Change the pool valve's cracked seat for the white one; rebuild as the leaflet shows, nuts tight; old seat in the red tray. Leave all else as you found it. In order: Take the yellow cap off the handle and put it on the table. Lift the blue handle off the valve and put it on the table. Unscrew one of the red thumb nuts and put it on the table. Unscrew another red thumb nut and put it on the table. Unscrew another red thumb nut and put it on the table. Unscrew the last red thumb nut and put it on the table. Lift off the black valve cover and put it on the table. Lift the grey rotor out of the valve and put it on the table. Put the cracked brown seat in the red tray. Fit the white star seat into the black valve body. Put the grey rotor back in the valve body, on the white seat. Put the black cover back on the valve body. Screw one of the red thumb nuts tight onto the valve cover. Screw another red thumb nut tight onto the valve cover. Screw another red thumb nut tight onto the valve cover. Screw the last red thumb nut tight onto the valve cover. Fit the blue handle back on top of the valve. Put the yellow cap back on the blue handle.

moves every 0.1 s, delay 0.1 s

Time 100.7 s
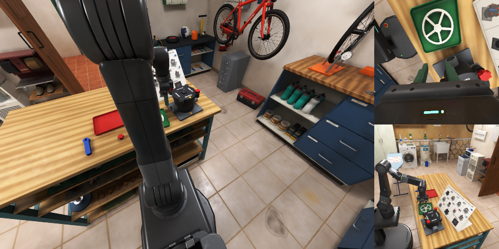C548 R478607396499600500502500600044e475510312

R540488523501536499500
R540489523501536499500
R540489522500536500500
R540490522500537500500
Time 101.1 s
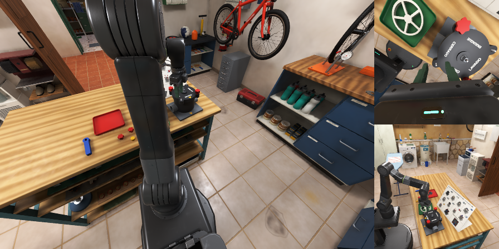C548 R494602405500600500548500588044e480512321

R541491522500537500500
R540493522500535499500
R535497519500531499500
R527501515500526499500
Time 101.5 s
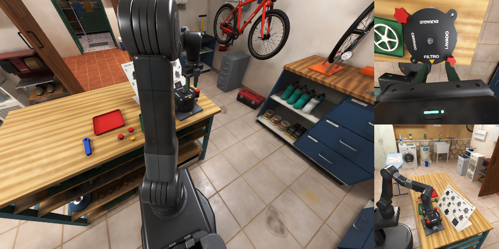C548 R511599415499600500586501550044e485517331

R515501507501515500500
R504500502501505500500
hold
hold
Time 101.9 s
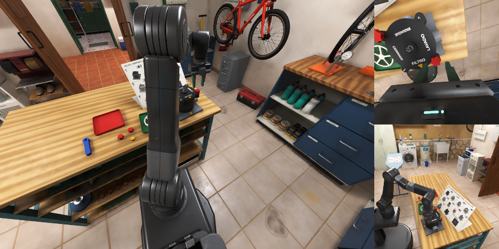C548 R517600418499600500594501533044e487518333

hold
hold
R499498497
R498498497
hold
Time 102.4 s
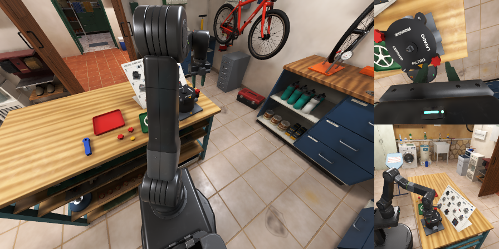C548 R517599418499600500594500533044e487518333

hold
hold
R499512499
R499524499
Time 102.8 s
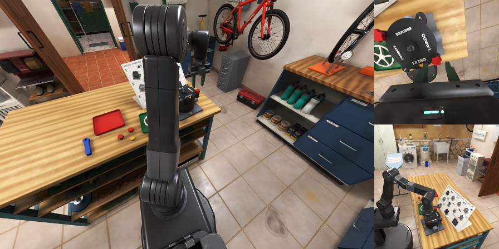C548 R516601418499600500594500533044e487518333

R499524499
R499516498
R499508498
hold
